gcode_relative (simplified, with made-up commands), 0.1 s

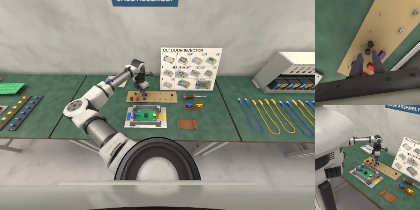R 765 112 43, 0 0 -100, -72 -70 0, 23. Base. Head 0 55. Camera 242 0 629, 57 0 -82, 0 -100 0

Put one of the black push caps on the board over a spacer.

G91 G1 X0.1 Y-0.5 Z-4.9
